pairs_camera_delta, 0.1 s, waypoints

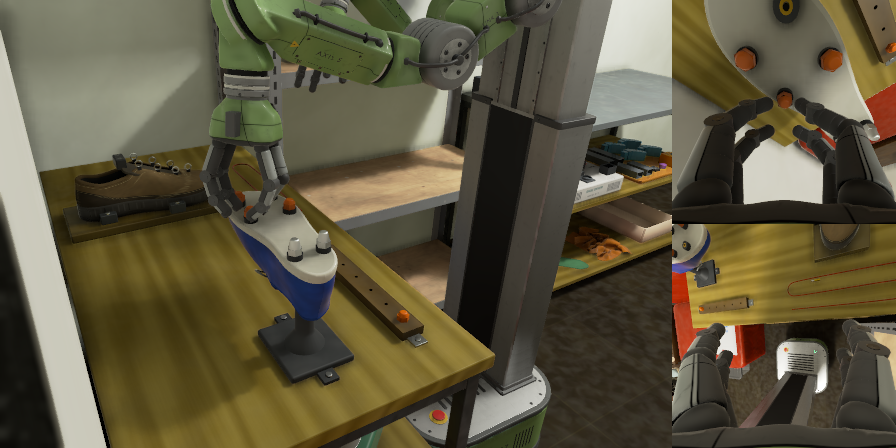R -35 -307 1158, -19 98 0, -45 -9 89, 126, tips 18 -74 147, 18 74 147, -18 74 147, -18 -74 147. L -128 -25 763, -7 95 31, 96 15 -23, 23, tips 19 19 147, 18 -20 147, -18 -19 146, -18 19 147. Base. Camera 538, 2 -88 -47

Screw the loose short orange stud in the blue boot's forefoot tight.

R: position x=+0 y=+0 z=-1 | L: position x=+11 y=+2 z=+2 rotation rx=+1.1 ry=-36.1 rz=-18.5 grip=+1 thumb thumb_x=+0 thumb_y=+1 thumb_z=+0 index index_x=+0 index_y=+0 index_z=+0 middle middle_x=+0 middle_y=+0 middle_z=+0 ring ring_x=+0 ring_y=-1 ring_z=-1 | base forward=+0 left=+0 turn_left=-0.1
